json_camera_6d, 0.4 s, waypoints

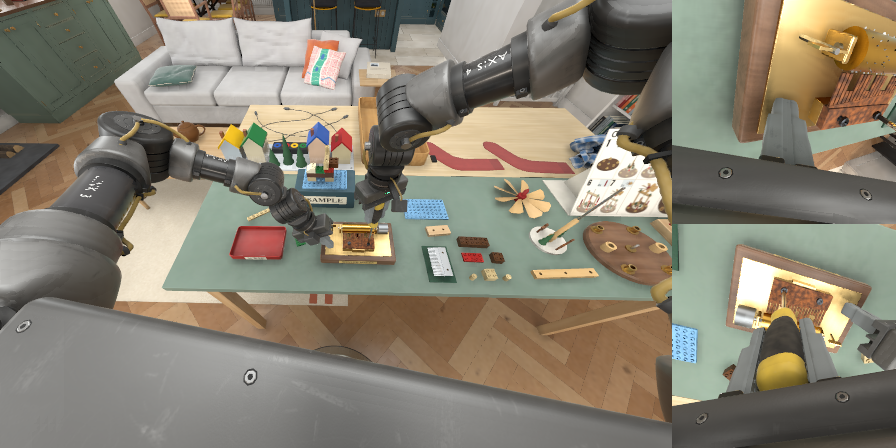R 101 -23 581, 0 58 81, -89 38 -27, 29. L -21 63 715, 48 52 70, 88 -26 -41, 0. Base. Head 10 54. Camera 671, 0 -58 -81
{"right": {"position": [0.101, -0.023, 0.581], "rotation": [0.461, 0.719, -0.519, -0.887, 0.377, -0.266], "gripper": 0.029}, "left": {"position": [-0.021, 0.063, 0.715], "rotation": [0.029, -0.812, 0.583, 0.875, -0.261, -0.407], "gripper": 0.000}, "base": [0.000, 0.000, 0.000], "head": [0.175, 0.950]}

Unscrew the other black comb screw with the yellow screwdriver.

{"right": {"position": [0.102, -0.022, 0.585], "rotation": [0.998, 0.052, -0.039, -0.065, 0.811, -0.581], "gripper": 0.000}, "left": {"position": [-0.021, 0.067, 0.720], "rotation": [0.029, -0.810, 0.585, 0.878, -0.259, -0.402], "gripper": 0.000}, "base": [0.000, 0.000, 0.000], "head": [0.172, 0.949]}
